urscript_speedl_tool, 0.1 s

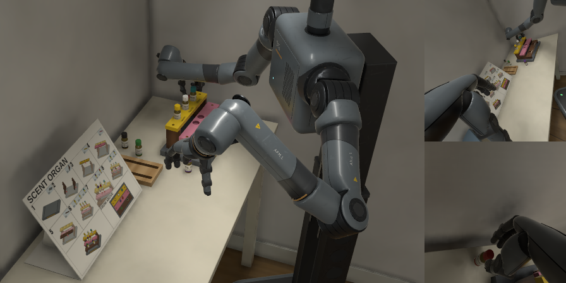R -41 1222 2003, 0 100 0, 85 0 53, 34, tips 16 22 124, 26 72 125, 6 72 125, -13 41 66. L -8 854 1025, -1 100 0, 53 1 -85, 96, tips 17 13 122, 29 -106 123, 6 -107 125, -18 -107 121. Base. Camera 1308, 2 59 81, 100 -4 0

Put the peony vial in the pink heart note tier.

speedl(in_tool([0.002, -0.005, 0.052, 0.00, 0.00, 0.00]), a=5) # right
rq_move(166) # right
set_thumb([0.000, 0.000, 0.000]) # right
set_index([0.000, 0.000, 0.000]) # right
set_middle([0.000, 0.000, 0.000]) # right
set_ring([0.000, 0.000, 0.000]) # right
speedl(in_tool([0.000, 0.000, 0.000, 0.00, 0.00, 0.00]), a=5) # left
rq_move(0) # left
set_thumb([0.000, 0.000, 0.000]) # left
set_index([0.000, 0.000, 0.000]) # left
set_middle([0.000, 0.000, 0.000]) # left
set_ring([0.000, 0.000, 0.000]) # left
set_base([0.000, 0.000, 0.00])
